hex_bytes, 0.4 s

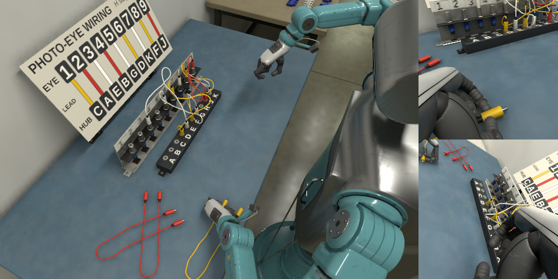R 207 716 813, 0 100 0, -94 0 -34, 14, tips 17 27 106, 18 67 107, 6 43 74. L 45 911 405, 30 82 49, 85 0 -52, 1, tips 18 -35 105, 18 -57 108, 7 -44 70. Base. Camera 909, 0 80 60, 100 0 0

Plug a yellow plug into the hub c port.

800800800800800800DB880080080080080080080080080092E7CA6767D97AD83AFFF7ED87984A7E97A184C8017FF7CF800800800
